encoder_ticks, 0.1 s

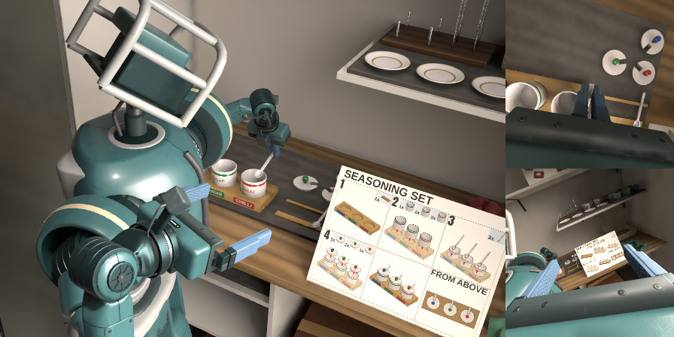R joints 48 48 31 132 -62 89 19, 278 -225 569, 45 88 -15, 88 -47 -11, 110. L joints -48 32 67 123 -137 95 50, 147 615 153, 10 38 -92, 97 -23 1, 7. Torso joints 502. Base. Camera 476 -875 1089, -21 81 -55, 96 28 4
2598,2593,2400,3554,1347,3064,2267,110,1501,2416,2805,3448,486,3126,2623,7,502,0,0,2048

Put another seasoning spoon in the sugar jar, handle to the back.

2597,2592,2401,3554,1347,3065,2267,110,1455,2269,2868,3515,412,3002,2539,0,503,0,0,2048
